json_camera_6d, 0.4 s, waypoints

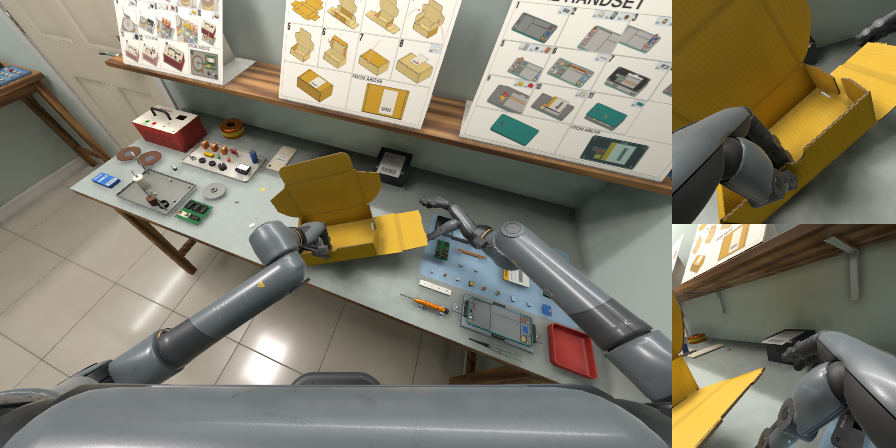R 264 -10 735, -75 14 64, 10 -94 32, 96, tips 17 -13 122, 29 106 123, 6 107 125, -18 107 121. L -26 74 671, 33 62 71, -15 78 -61, 0, tips 17 -36 123, 24 -50 125, 6 -48 123, -13 -46 120. Base. Head 0 54. Camera 1469, 0 -58 -81
{"right": {"position": [0.264, -0.010, 0.735], "rotation": [-0.651, -0.306, -0.695, 0.099, -0.942, 0.322], "gripper": 0.096, "thumb": [0.017, -0.013, 0.122], "index": [0.029, 0.106, 0.123], "middle": [0.006, 0.107, 0.125], "ring": [-0.018, 0.107, 0.121]}, "left": {"position": [-0.026, 0.074, 0.671], "rotation": [0.934, -0.094, -0.344, -0.147, 0.777, -0.612], "gripper": 0.000, "thumb": [0.017, -0.036, 0.123], "index": [0.024, -0.050, 0.125], "middle": [0.006, -0.048, 0.123], "ring": [-0.013, -0.046, 0.120]}, "base": [0.000, 0.000, 0.000], "head": [0.000, 0.949]}

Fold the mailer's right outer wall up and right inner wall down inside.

{"right": {"position": [0.248, -0.010, 0.736], "rotation": [-0.649, -0.322, -0.690, 0.126, -0.939, 0.321], "gripper": 0.096, "thumb": [0.017, -0.013, 0.122], "index": [0.029, 0.107, 0.123], "middle": [0.006, 0.107, 0.125], "ring": [-0.018, 0.107, 0.121]}, "left": {"position": [-0.026, 0.074, 0.671], "rotation": [0.934, -0.095, -0.346, -0.148, 0.777, -0.612], "gripper": 0.000, "thumb": [0.023, -0.074, 0.103], "index": [0.022, -0.026, 0.111], "middle": [0.006, -0.039, 0.118], "ring": [-0.013, -0.043, 0.118]}, "base": [0.000, 0.000, -0.001], "head": [0.000, 0.949]}
